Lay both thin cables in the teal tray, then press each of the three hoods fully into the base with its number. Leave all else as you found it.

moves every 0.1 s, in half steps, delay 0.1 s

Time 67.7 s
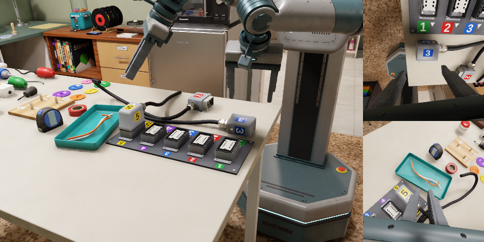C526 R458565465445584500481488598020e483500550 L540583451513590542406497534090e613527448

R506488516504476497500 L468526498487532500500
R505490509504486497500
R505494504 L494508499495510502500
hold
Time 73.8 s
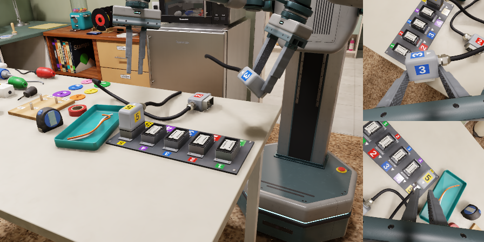C526 R462565465493595469404485477020e473507571 L544570445454589498486495599072e657527429

R510498503509448495500 L453484502500538538500
R507498503509448495500 L448486502502538537500
R506498505509448495500 L445488500504538538500
R506498505509448495500 L436490500508538539500
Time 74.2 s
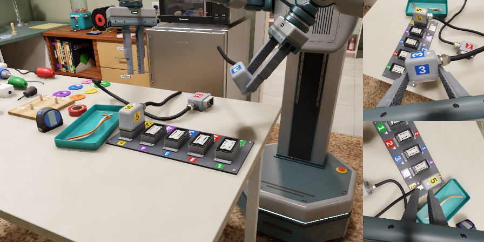C526 R463565465504596473414490450020e474508567 L535568445439578509508495600072e659536429

R509498504509446495500 L429496499509538537500
R509498504509448495500 L419500497511538537500
R508498506508448497500 L409506496512536535500
R508496506508452497500 L397518493515534534500
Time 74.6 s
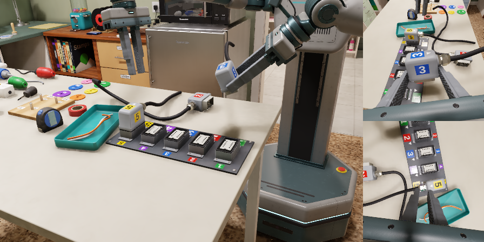C526 R464565466513597481432495427020e476509561 L524568445429564528531493595072e653547432

R505498507508458497500 L388528488513530533500
R506498505506466496500 L385546480513522528500
R505498504505476498500 L388562475511514523500
R505496503503486499500 L400576472507504517500
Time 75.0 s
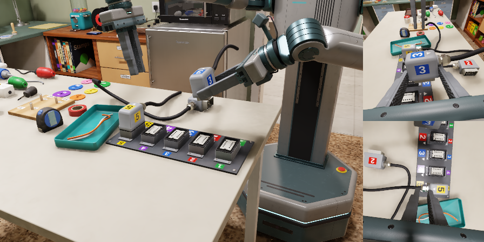C526 R465565467519597488451499413020e478510556 L506573442425549545548493588072e633556441

L416582471504496511500
R504496502 L439570475502490505500
L459552480499490502500
L479530488500492500500
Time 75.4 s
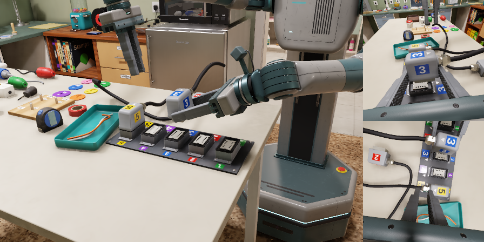C526 R465565467520597490454500411020e478509555 L492585437422543545547493588072e618558450

L494514495
hold
hold
hold
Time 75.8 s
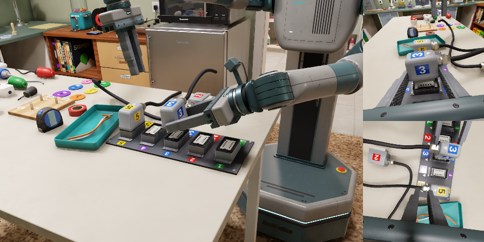C526 R465565467520598490454500411020e478509555 L490589436421544543545494589072e617558451

hold
hold
L504494502
L503492504
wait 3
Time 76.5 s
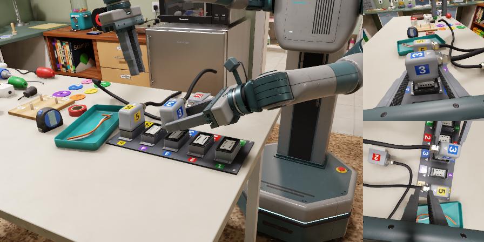C526 R465565467520598490454500411020e478509555 L490589436421544543545494589072e617558451

hold
L506512501
L506526501499500502500
L506532501
L505526503
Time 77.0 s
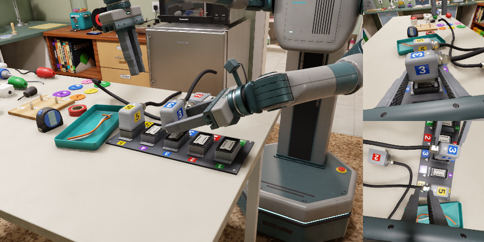C526 R465565467520598490454500411020e479509555 L490591436421544543545494589072e616560452

L505514503
hold
L508498506501500503500
L509498509500500504500
